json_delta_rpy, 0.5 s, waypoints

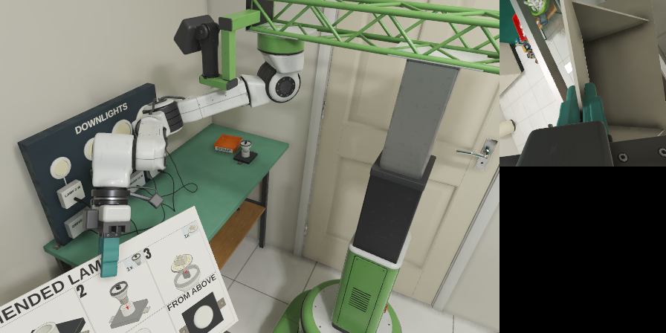R 299 714 418, -33 52 -79, 84 -22 -50, 7. Base. Camera -165 960 961, 44 -71 -55, -84 -54 2

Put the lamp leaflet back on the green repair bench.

{"arm": {"position": {"x": 21.9, "y": -24.5, "z": 33.2}, "rotation": {"roll": 0.2, "pitch": 0.3, "yaw": 0.5}, "grip": 0.00}}
